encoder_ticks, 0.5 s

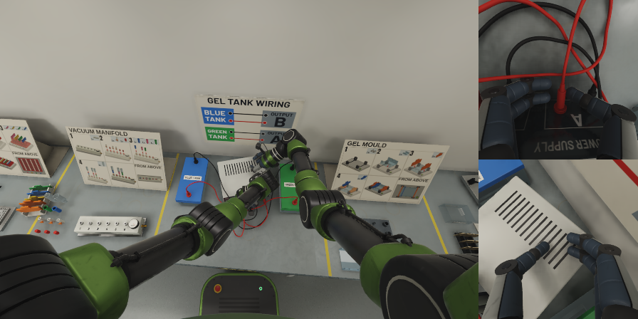R joints 0 30 46 46 -97 16, 634 -72 965, 32 48 -82, 84 -54 2, 26, tips 0 -22 145, 12 21 147, -12 21 146. L joints -40 30 33 -27 -101 -35, 454 -15 872, -2 10 -99, -19 98 10, 19, tips 0 19 130, 12 -17 130, -12 -18 131. Torso joints 836. Base. Head 0 57. Camera 101 0 1829, 54 0 -84, 0 -100 0
2043,2388,2566,2570,946,2232,26,0,-22,145,12,21,147,-12,21,146,1596,2391,2428,1738,900,1649,19,0,19,130,12,-17,130,-12,-18,131,836,0,0,2048,2048,2700

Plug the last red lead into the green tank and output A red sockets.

2044,2401,2523,2571,955,2222,31,0,-23,145,12,21,147,-12,30,150,1598,2386,2441,1736,893,1643,18,0,17,130,12,-17,131,-12,-18,131,835,0,0,2048,2049,2700
